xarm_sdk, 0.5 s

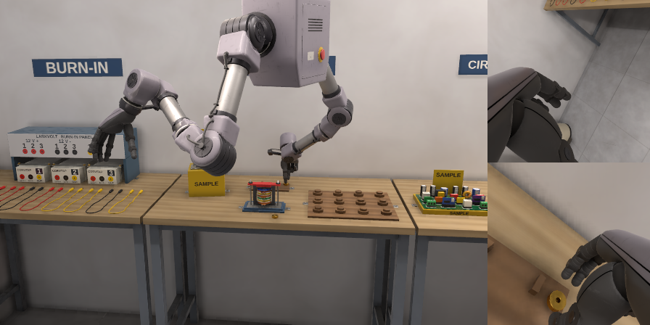R 248 -566 34, 0 0 -100, 35 -94 0, 43, tips 15 18 124, 23 76 125, 5 76 125, -11 40 66, -27 38 60. L 361 395 351, -16 28 -95, -99 -2 16, 96, tips 15 12 123, 26 -105 124, 5 -106 125, -16 -106 122, -40 -102 103. Base. Camera -600 1405 686, 46 -85 -26, -88 -47 -2
right.set_servo_cartesian([248.1, -565.7, 34.0, -179.8, 0.2, 20.2])
right.set_gripper_position(381)
right.move_thumb(15.1, 18.0, 124.4)
right.move_index(23.1, 75.9, 125.4)
right.move_middle(5.0, 76.1, 125.2)
right.move_ring(-11.3, 39.9, 66.3)
right.move_little(-27.1, 37.8, 59.6)
left.set_servo_cartesian([360.6, 395.3, 351.5, 170.2, 16.3, -91.6])
left.set_gripper_position(850)
left.move_thumb(15.0, 12.0, 123.1)
left.move_index(25.9, -105.4, 124.4)
left.move_middle(5.0, -106.2, 125.3)
left.move_ring(-16.1, -106.4, 121.7)
left.move_little(-39.7, -102.0, 103.2)
base.move(0.0, 0.0, 0.0)

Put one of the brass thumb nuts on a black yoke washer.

right.set_servo_cartesian([247.3, -565.8, 16.1, -180.1, -0.2, 20.2])
right.set_gripper_position(254)
right.move_thumb(15.2, 25.2, 124.4)
right.move_index(22.8, 67.7, 125.4)
right.move_middle(5.0, 67.8, 125.2)
right.move_ring(-11.3, 39.9, 66.8)
right.move_little(-27.0, 37.5, 60.1)
left.set_servo_cartesian([360.6, 395.3, 351.6, 170.2, 16.3, -91.6])
